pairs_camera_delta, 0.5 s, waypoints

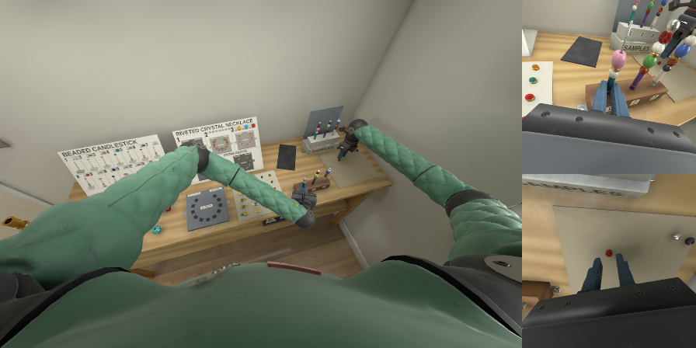R 476 -108 1027, 0 56 83, 83 -46 31, 26. L 216 62 893, 16 -59 79, 99 14 -10, 10. Base. Camera 845, 0 -56 -83

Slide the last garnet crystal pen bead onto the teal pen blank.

R: position x=+1 y=+21 z=+30 rotation rx=+0.1 ry=+0.1 rz=+0.0 | L: position x=+0 y=+1 z=+1 rotation rx=-0.3 ry=+0.0 rz=+0.0 grip=-10 | base forward=+0 left=+0 turn_left=+0.0
